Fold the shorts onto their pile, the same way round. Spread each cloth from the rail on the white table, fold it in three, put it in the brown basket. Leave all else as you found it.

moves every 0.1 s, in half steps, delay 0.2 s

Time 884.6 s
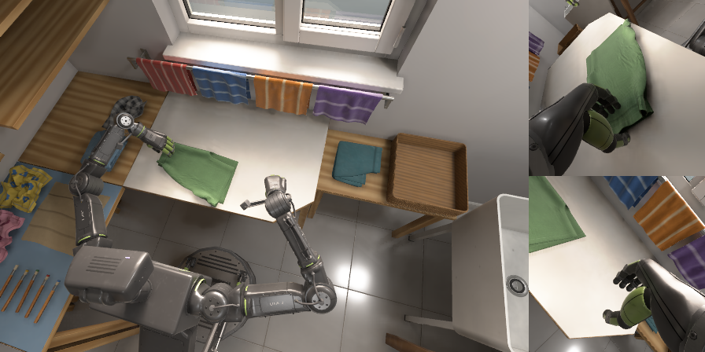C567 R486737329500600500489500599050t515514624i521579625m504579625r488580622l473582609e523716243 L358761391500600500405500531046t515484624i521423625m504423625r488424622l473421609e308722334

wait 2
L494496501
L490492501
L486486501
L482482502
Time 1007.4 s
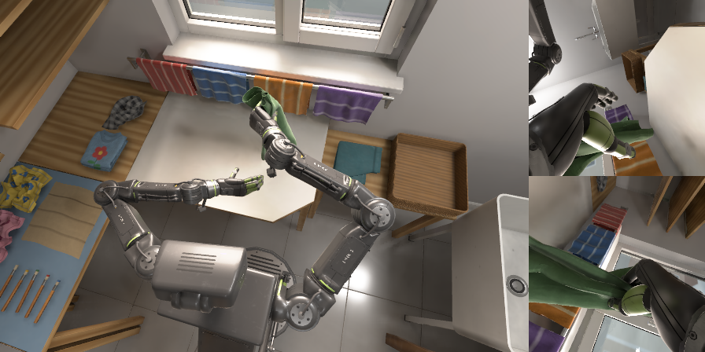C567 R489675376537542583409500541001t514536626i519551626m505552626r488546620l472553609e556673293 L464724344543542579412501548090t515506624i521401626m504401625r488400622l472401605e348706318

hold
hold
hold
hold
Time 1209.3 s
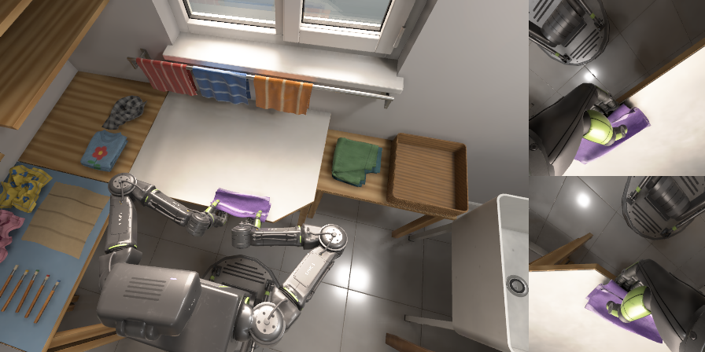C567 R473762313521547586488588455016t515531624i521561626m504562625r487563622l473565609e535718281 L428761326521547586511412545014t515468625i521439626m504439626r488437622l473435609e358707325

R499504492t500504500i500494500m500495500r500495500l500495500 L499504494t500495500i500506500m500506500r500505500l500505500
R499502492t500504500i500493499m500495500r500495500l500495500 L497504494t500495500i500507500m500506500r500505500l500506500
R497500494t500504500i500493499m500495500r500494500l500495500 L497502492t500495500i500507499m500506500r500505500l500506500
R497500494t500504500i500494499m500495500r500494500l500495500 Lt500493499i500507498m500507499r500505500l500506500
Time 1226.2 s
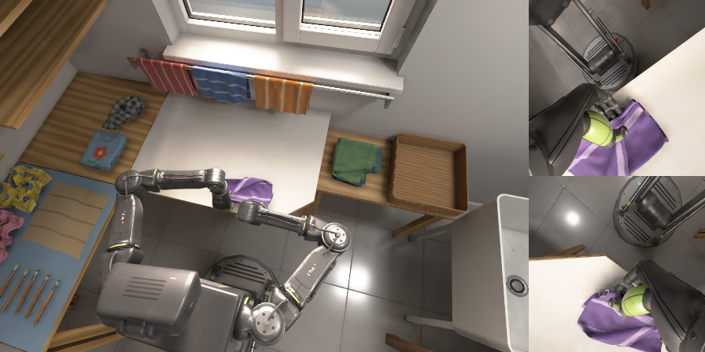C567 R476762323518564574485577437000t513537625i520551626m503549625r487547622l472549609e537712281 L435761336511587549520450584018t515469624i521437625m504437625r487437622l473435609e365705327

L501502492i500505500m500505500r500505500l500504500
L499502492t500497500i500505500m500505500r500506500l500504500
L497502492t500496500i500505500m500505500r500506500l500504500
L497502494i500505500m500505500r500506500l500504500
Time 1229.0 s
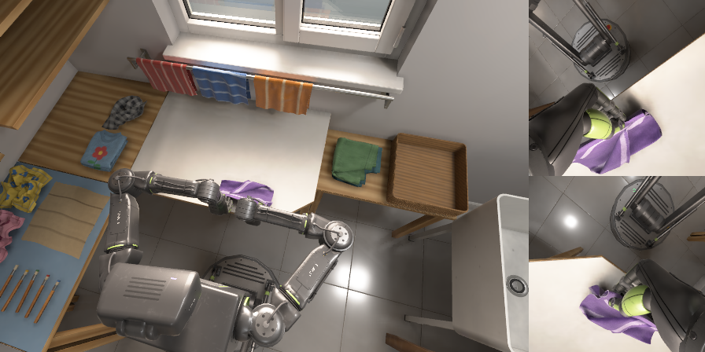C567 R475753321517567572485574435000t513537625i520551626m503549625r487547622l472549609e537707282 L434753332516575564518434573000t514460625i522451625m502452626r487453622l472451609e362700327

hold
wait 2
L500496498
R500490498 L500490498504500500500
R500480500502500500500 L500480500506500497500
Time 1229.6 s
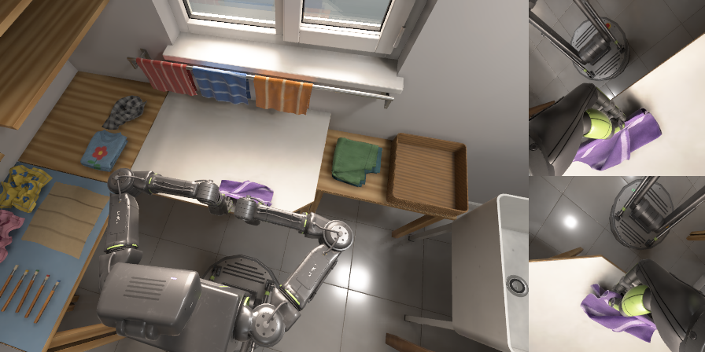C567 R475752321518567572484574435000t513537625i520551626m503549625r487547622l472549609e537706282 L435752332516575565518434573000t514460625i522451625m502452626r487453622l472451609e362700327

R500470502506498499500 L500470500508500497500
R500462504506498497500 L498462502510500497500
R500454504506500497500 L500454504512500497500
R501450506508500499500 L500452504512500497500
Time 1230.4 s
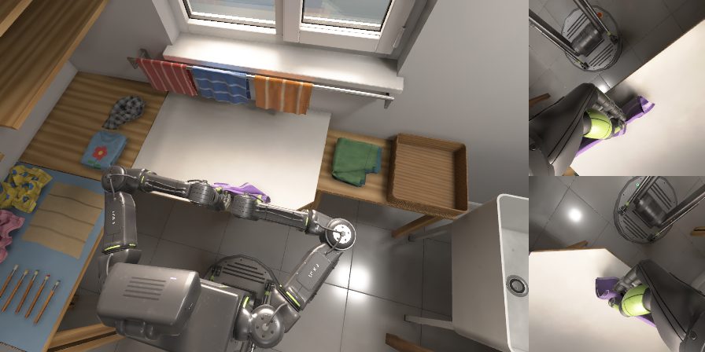C567 R476736324518560578486580442000t513537625i520551626m503549625r487547622l472549609e536698283 L435735334519563575515422561000t514460625i522451625m502452626r487453622l472451609e362690326

R501450508508500497500 L501452506512500497500
R501450510510500497500e502458496 L501452508512500497500t504473488
R503452510510500499500e499448492 L503450508510500497500
R503450508508502499500e497458494 L503450508510500497500
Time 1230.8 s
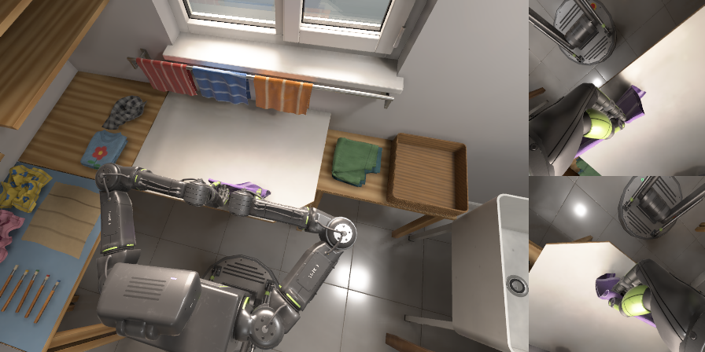C567 R476726326519555581488583446000t513537625i520551626m503549625r487547622l472549609e536693283 L435726336520557580514418555000t514460625i522451625m502452626r487453622l472451609e362685326

R503452508508500497500 L503452510510500499500
R501452510508500497500 L503452512510498499500
R503450512508500499500 L503450512510498497500
R503452512510500499500e499464490 L503452512510500497500
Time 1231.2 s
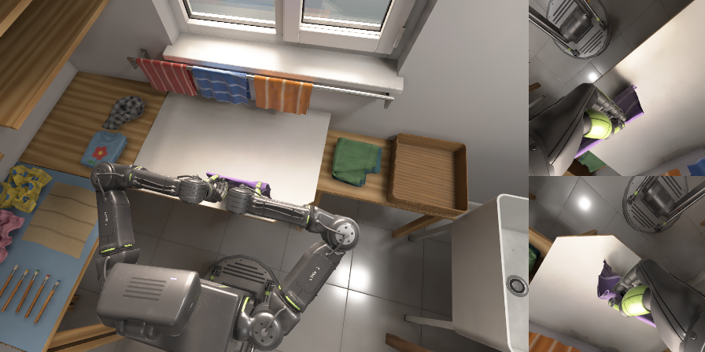C567 R477714329520549585489587452000t513537625i520551626m503549625r487547622l472549609e535683282 L436714339520550584512413548000t514459624i522451625m502452626r487453622l472451609e362679324

R503456512510500497500e499454486 L503454512510500497500
R503460508508500497500e497466490 L501460510508500497500
R501468506e499482494 L501468508506500499500
R501476506504500500500 L501478506504500500500
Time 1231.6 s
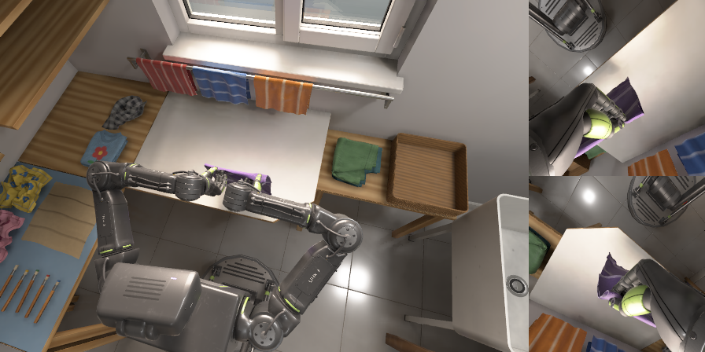C567 R478705331521544587490590458000t513537625i520551626m503549625r487547622l472549609e535675280 L437704342521544587510410543000t514459624i522451625m502452626r487453622l472451609e362674323

R500488502 L500488502
L500494500502500500500
hold
hold
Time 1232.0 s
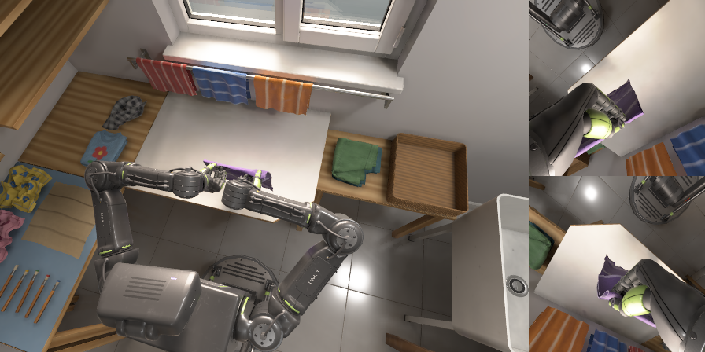C567 R478702333521542588490591459000t513537625i520551626m503549625r487547622l472549609e535673280 L437701343522542588510409541000t514459624i522451625m502452626r487453622l472451609e362673323

hold
hold
hold
hold
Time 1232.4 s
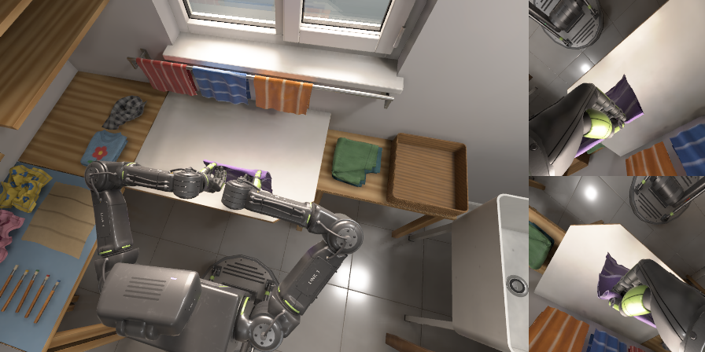C567 R478702333521542588490591459000t513537625i520551626m503549625r487547622l472549609e535673280 L437701343522542588510409541000t514459624i522451625m502452626r487453622l472451609e363673323

hold
hold
hold
hold
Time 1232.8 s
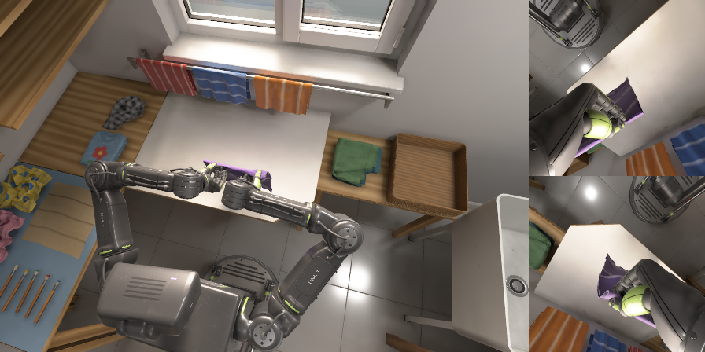C567 R478702333521542588490591459000t513537625i520551626m503549625r487547622l472549609e535673280 L437701343522542588510409541000t514459624i522451625m502452626r487453622l472451609e363673323

hold
hold
hold
R500500504 L500498504
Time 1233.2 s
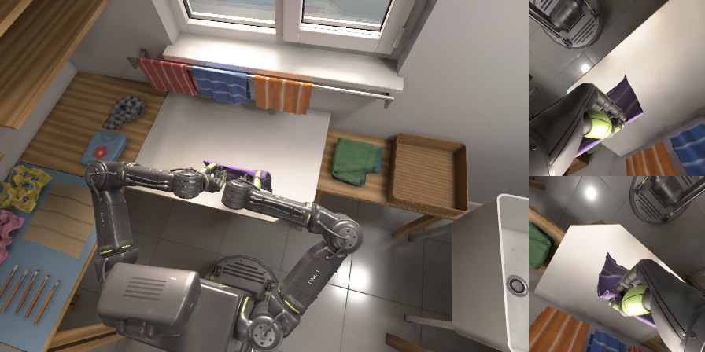C567 R478702333521542588490591459000t513537625i520551626m503549625r487547622l472549609e535673280 L437701343522542588510409541000t514459624i522451625m502452626r487453622l472451609e363673323

R503502512 L503498512
R504508520 L506502518
R506512526498500500500 L506504524498500500500
R507516528 L506506526
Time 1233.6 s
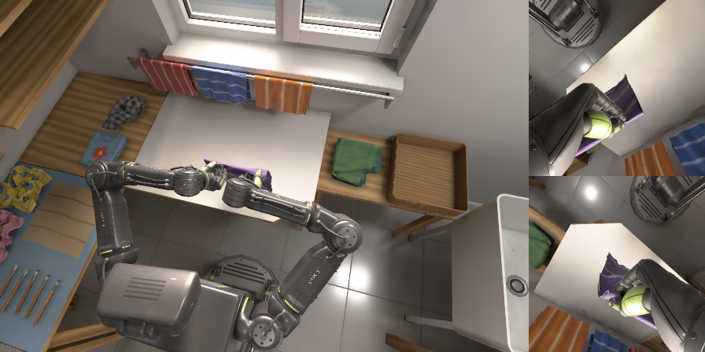C567 R479703335521542588490591459000t513537625i520551626m503549625r487547622l472549609e534674280 L438701345521542588510409541000t514459624i522451625m502452626r487453622l472451609e363674323

R507518528 L507508528
R506520526 L506510526500500500500
R504522526498500500500 L506510524498500500500
R504524524496500500500 L506512522496500500500
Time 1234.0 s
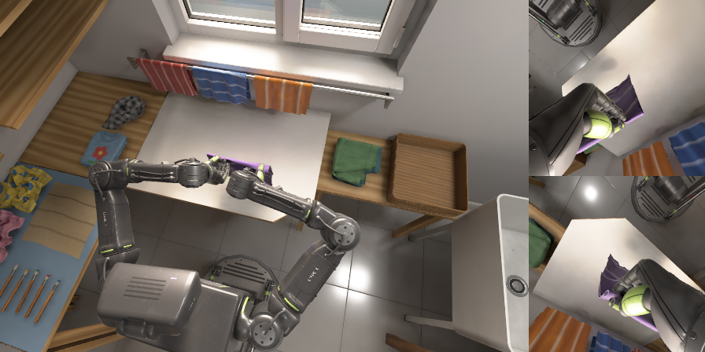C567 R480708342521543588490590458000t513537625i520551626m503549625r487547622l472549609e534678282 L439703352521543588510410542000t514459624i522451625m502452626r487453622l472451609e364676324

R506526524494500501500 L506516524494500501500
R506530522494500501500 L504520522494500501500
R504530518494500503500 L504524518494500503500
R501530508494500503500 L503524508494500503500
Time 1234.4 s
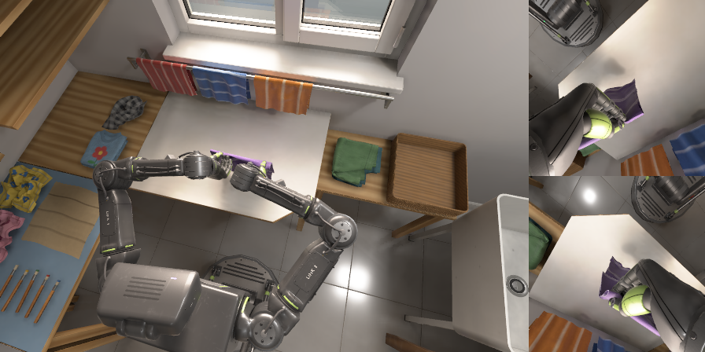C567 R482714347521547586489588454000t513537625i520551626m503549625r487547622l472549609e533681284 L441707357521547586511412546000t514459624i522451625m502452626r487453622l472451609e365678325

R502528500494500501500 L500524500492500501500
R499526490492500501500 L497524490492502501500
R496526482492500503500 L494524482492500501500
R494526476492500503500 L494524474494500503500
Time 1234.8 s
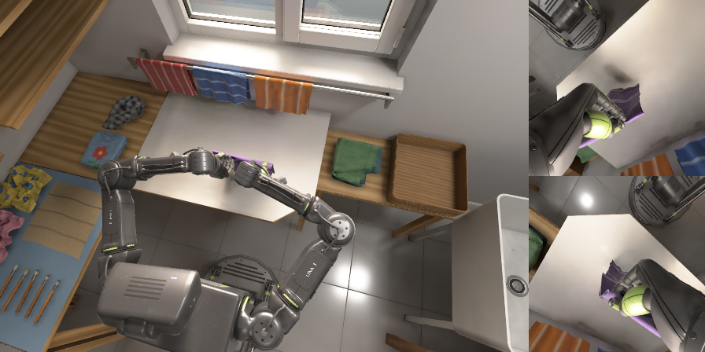C567 R482721348520552583488585449000t513537625i520551626m503549625r487547622l472549609e533685285 L441714358520552583512415551000t514459624i522451625m502452626r487453622l472451609e366681326

R493526471492500501500 L493524471494500503500
R493526467492500501500 L493526469492500501500e494508501
R491524467492500503500 L491526467492500501500e492504499
R491522467494500503500 L491524465492500503500e494508501
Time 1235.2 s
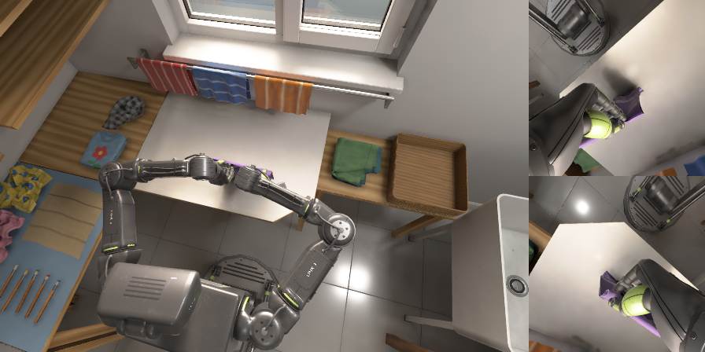C567 R481727343520557580487582445000t513537625i520551626m503549625r487547622l472549609e534687284 L440719353520556580513417554000t514459624i522451625m502452626r487453622l472451609e365683326

R491524467494500503500 L491524465492500503500
R493524469492500501500 L493524469492500501500
R493522471492500501500 L493524472492500501500
R491522473492500503500 L493522472492500503500
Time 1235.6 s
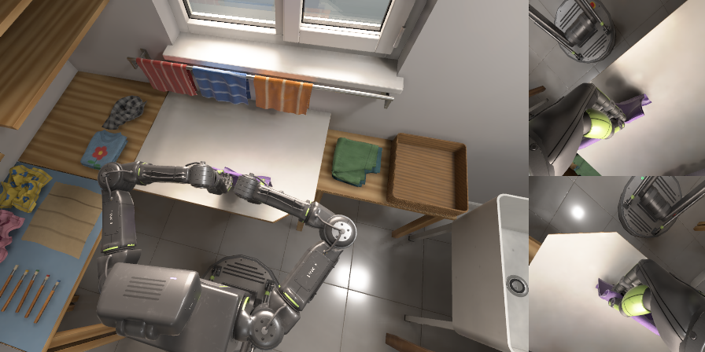C567 R479733335519561577486579440000t513537625i520551626m503549625r487547622l472549609e535690284 L438726345519561577514421560000t514459624i522451625m502452626r487453622l472451609e363686326

R493524472492500503500 L491522471492500503500
R493522471492500501500 L493522469492500501500
R493520471492500501500e504502498 L493522471492500501500
R491522471492500503500 L493520471492500503500
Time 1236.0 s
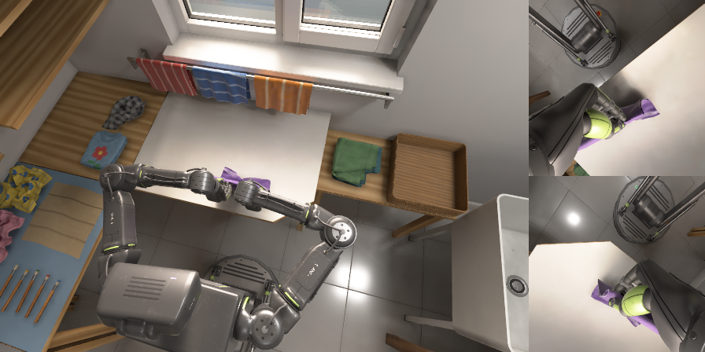C567 R477739329518566573485575436000t513537625i520551626m503549625r487547622l472549609e536693283 L436732339518566573515425564000t514459624i522451625m502452626r487453622l472451609e363689326

R491522471492500503500 L491520471492498503500
R493520471492500503500 L493520469492500503500
R493520469492500503500 L493522471492500501500
R493518471492500501500 L493520472492500501500
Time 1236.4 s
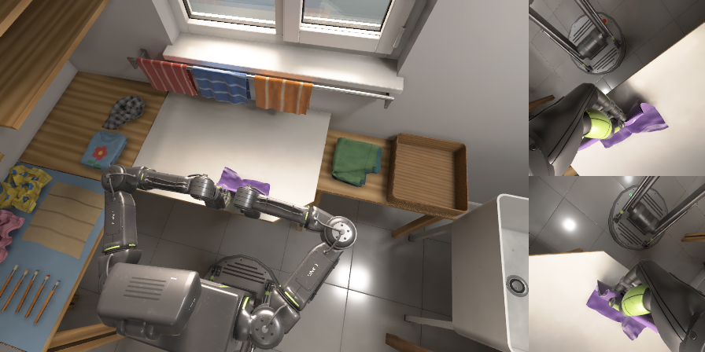C567 R476744323517571569484571431000t513537625i520551626m503549625r487547622l472549609e537694283 L435737332517570569517429569000t514459624i522451625m502452626r487453622l472451609e362691327

R494516474494500501500 L492516475494500503500
R494512480496500500500 L494510478496500502500
R497508486496500500500 L497508484496500500500
R497502492 L499504492
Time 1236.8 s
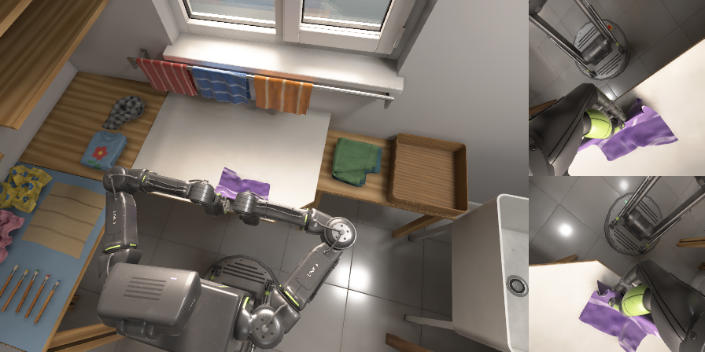C567 R474748317516574566483568428000t513537625i520551626m503549625r487547622l472549609e537697283 L433741327516574566517432571000t514459624i522451625m502452626r487453622l472451609e362694327

hold
hold
R500498498
hold
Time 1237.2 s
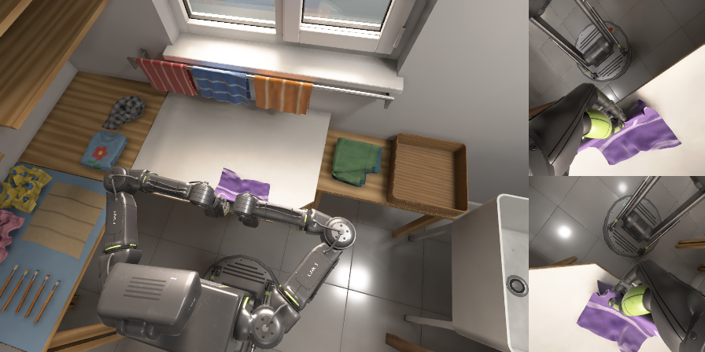C567 R474748316516574565483567428000t513537625i520551626m503549625r487547622l472549609e537697283 L433742326516574565517433572000t514459624i522451625m502452626r487453622l472451609e362694327

hold
R500492502502500500500 L500492500502500500500
R501484506 L500484504504500500500
R503476510504500500500 L501476510504500500500
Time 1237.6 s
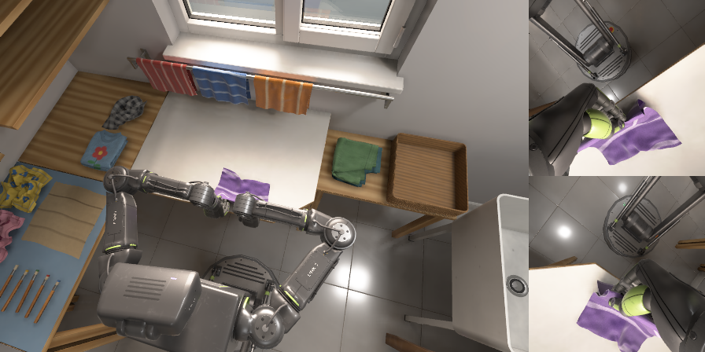C567 R474748317516574565483567428000t513537625i520551626m503549625r487547622l472549609e537697283 L433741326516574565517433572000t514459624i522451625m502452626r487453622l472451609e362694327

R503470512508500499500 L503472514506500499500
R505466516508502499500 L506468518508500497500
R506462518508502497500 L506462520508500497500
R504462520508500497500 L504462520508500499500
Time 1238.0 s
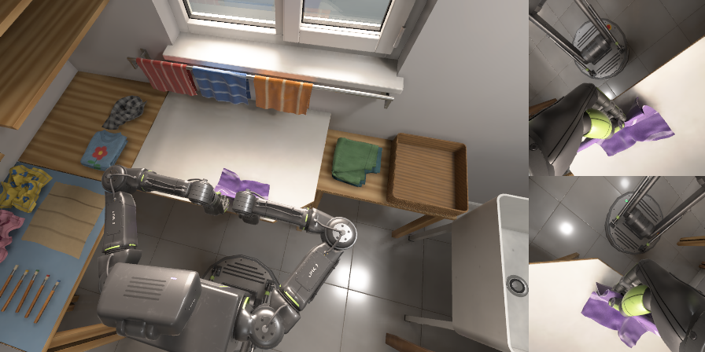C567 R475743319516572568483570430000t513537625i520551626m503549625r487547622l472549609e537695283 L434736329516572568517430570000t514459624i522451625m502452626r487453622l472451609e362692327

R504462520508500499500 L504464520510500499500e500476498
R506462520510500499500 L504464520510500497500e498474496
R506462520510500497500 L504464520508500497500
R504464522508500497500 L504464522508500499500
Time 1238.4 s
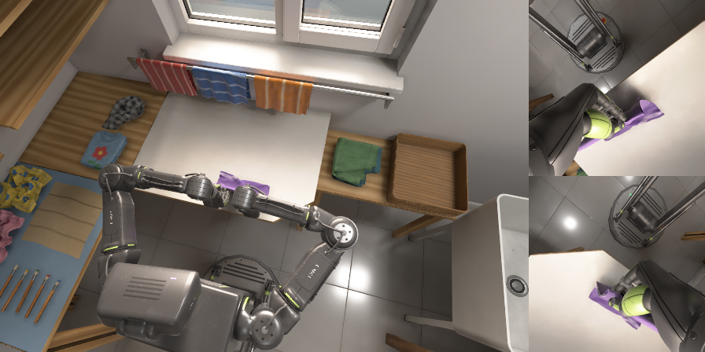C567 R476734325518566573484575436000t513537625i520551626m503549625r487547622l472549609e537690283 L435727335518566573516425564000t514459624i522451625m502452626r487453622l472451609e363686326

R504464522508500497500 L506464522508500499500
R506464522508500497500 L506464522510500497500
R506462522510500497500 L506464522510500497500
R504460522510500499500 L504464522510500497500
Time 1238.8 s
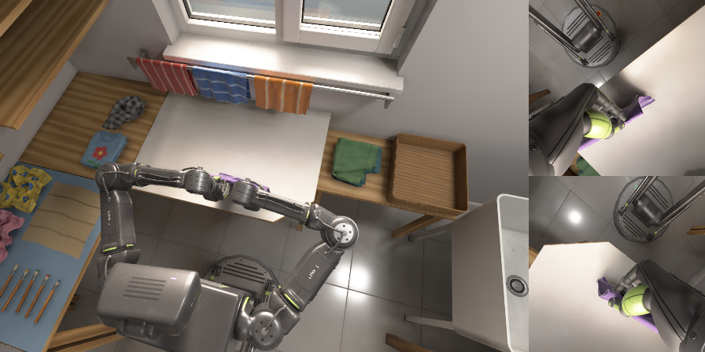C567 R477727329519562576485578439000t513537625i520551626m503549625r487547622l472549609e536687283 L436721339518562576515422561000t513459624i522451625m502452626r487453622l472451609e363683326

R504460522510500499500 L504462522510500497500
R506462522510500497500 L506462524510500499500
R506462522510500497500 L506462524510500499500
R506462522510500497500 L506464524510500497500
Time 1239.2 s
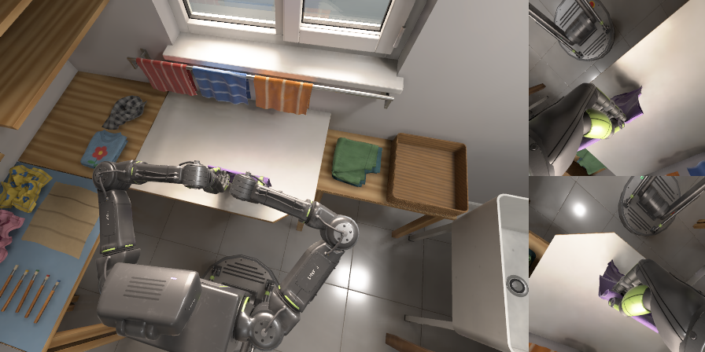C567 R479718336520556581486583446000t513537625i520551626m503549625r487547622l472549609e535682283 L438711346519556581513417554000t513459624i522451625m502452626r487453622l472451609e364679325

R506464524510500497500 L506466524510500497500
R506468526510500497500 L506470526510500497500
R507474528510500497500 L507474528510500497500
R507478529510500497500 L507478529510502497500
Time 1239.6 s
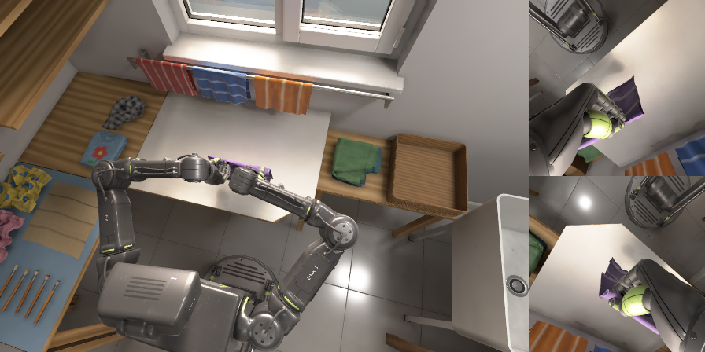C567 R481710342521550584488587452000t513537625i520551626m503549625r487547622l472549609e534679283 L439704352520550584512413548000t513459624i522451625m502452626r487453622l472451609e365676324

R507482531510500497500e496490500 L507482531510500497500
R509484533510500497500 L509486533510500499500
R509486535510500499500 L509486535510500499500
R509488535510500499500 L509488535508500497500
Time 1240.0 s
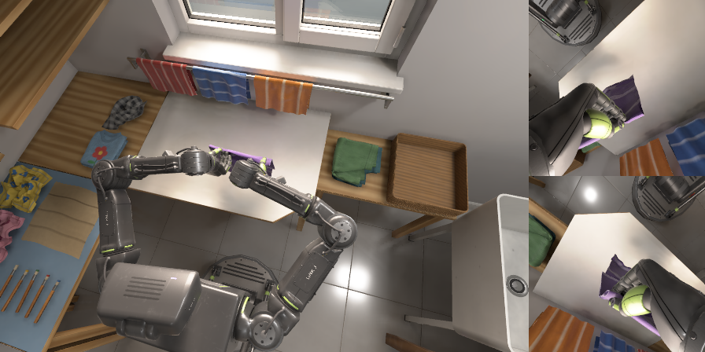C567 R482706349522543587490590458000t513537625i520551626m503549625r487547622l472549609e532678283 L441700359521543588511410542000t513459624i522451625m502452626r487453622l472451609e366675324

R509492531508500497500 L507490531508500497500
R506494526506500497500 L506494524
R504496518504500500500 L504496518506502499500
hold
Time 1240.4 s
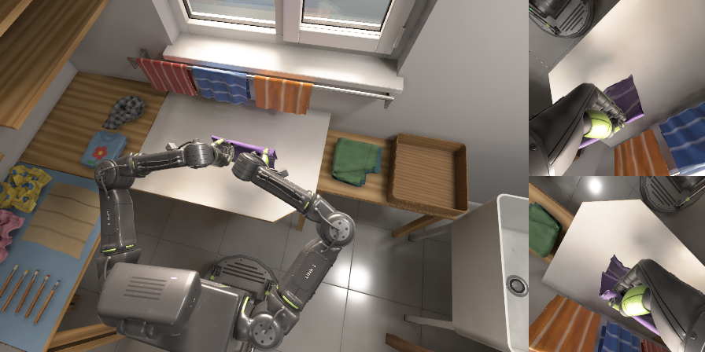C567 R484705356522539589491592462000t513537625i520551626m503549625r487547622l472549609e532678284 L443699366522539590509408538000t513459624i522451625m502451626r487453622l472451609e368675324

L500498500
hold
R500496498
hold
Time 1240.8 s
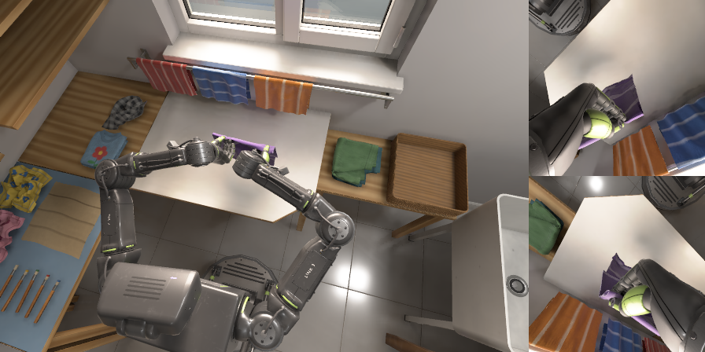C567 R485704358522538590491593464000t513537625i520551626m503549625r487547622l472549609e531678284 L444698368522537590510407536000t513459624i522451625m502451626r487453622l472451609e368676325

hold
hold
hold
hold
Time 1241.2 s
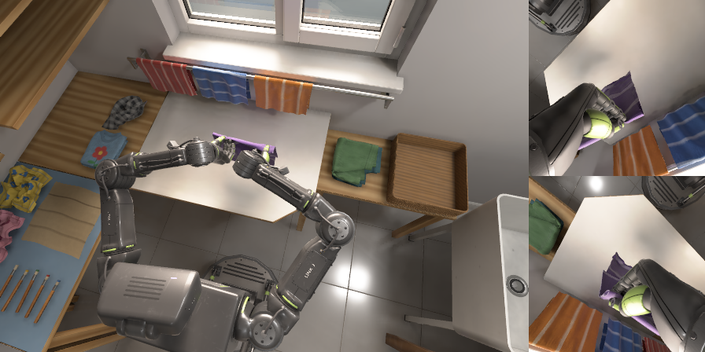C567 R485704358522538590491593464000t513537625i520551626m503549625r487547622l472549609e531678284 L444698368522537590510407536000t513459624i522451625m502451626r487453622l472451609e368676325

hold
hold
hold
hold
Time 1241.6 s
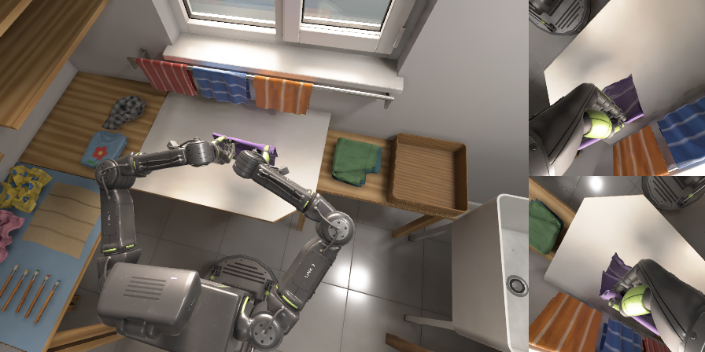C567 R485704358522538590491593464000t513537625i520551626m503549625r487547622l472549609e531678284 L444698368522537590510407536000t513459624i522451625m502451626r487453622l472451609e368676325

hold
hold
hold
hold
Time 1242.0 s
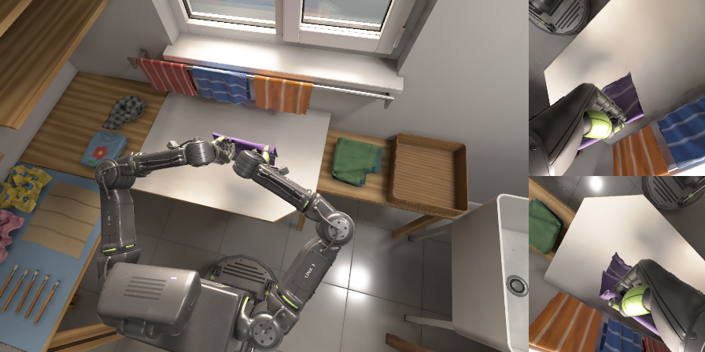C567 R485704358522538590491593464000t513537625i520551626m503549625r487547622l472549609e531678284 L444698368522537590510407536000t513459624i522451625m502451626r487453622l472451609e368676325

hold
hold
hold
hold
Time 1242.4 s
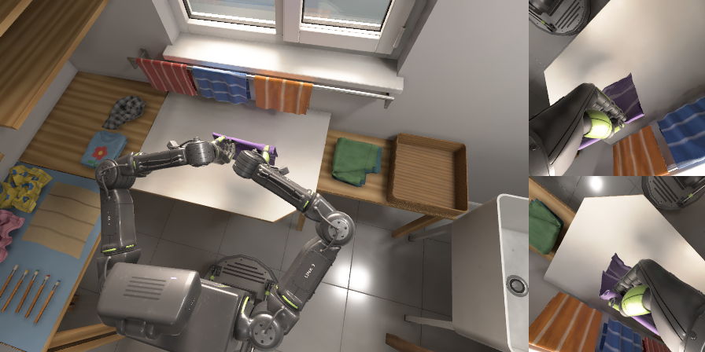C567 R485704358522538590491593464000t513537625i520551626m503549625r487547622l472549609e531678284 L444698368522537590510407536000t513459624i522451625m502451626r487453622l472451609e368676325

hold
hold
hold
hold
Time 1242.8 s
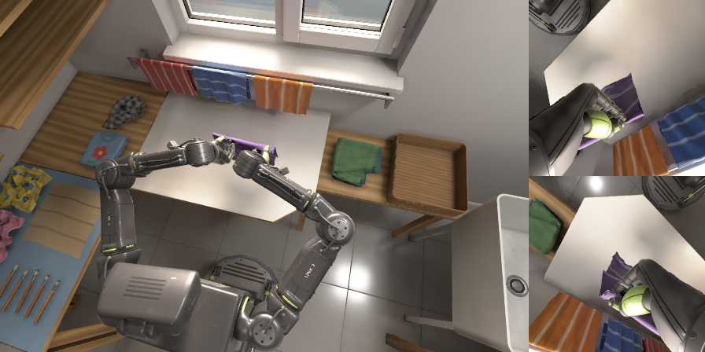C567 R485704358522538590491593464000t513537625i520551626m503549625r487547622l472549609e531678284 L444698368522537590510407536000t513459624i522451625m502451626r487453622l472451609e368676325

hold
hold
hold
R498506496 L498504496498498500500
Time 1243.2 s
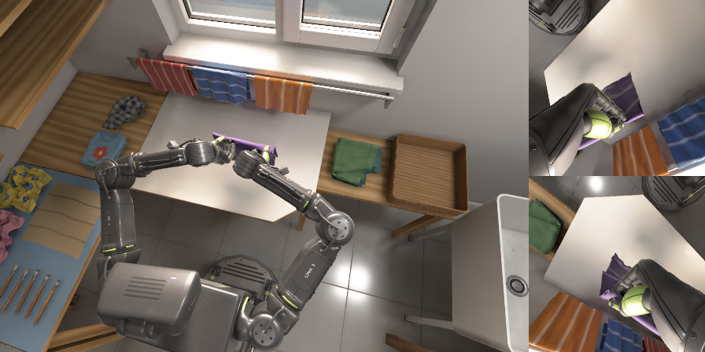C567 R485704358522538590491593464000t513537625i520551626m503549625r487547622l472549609e531678284 L444698368522537590510407536000t513459624i522451625m502451626r487453622l472451609e368676325

R497514494498500500500 L497510494
R497522492 L497516490496500500500
R497526490496500500500 L497520488494500501500
R497528486494500501500 L497522486494500501500
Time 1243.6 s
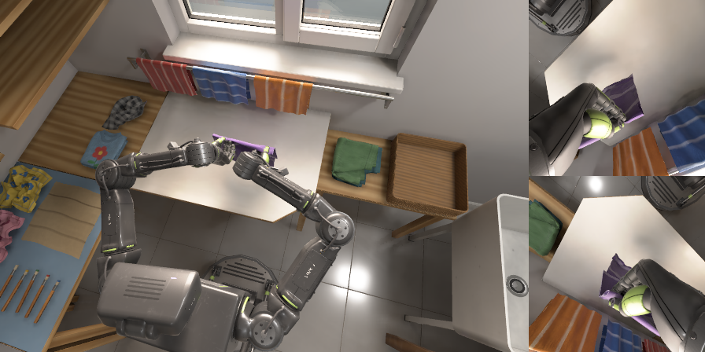C567 R484707357522539590490592463000t513537625i520551626m503549625r487547622l472549609e531680284 L443701367522539590510408538000t513459624i522451625m502451626r487453622l472451609e368677325

R494530482494500501500 L496524482494500501500e494506501
R494528480494498501500 L494524480494500501500
R494524478494498501500 L494520478494500501500
R494518476494500503500 L494516476492500501500
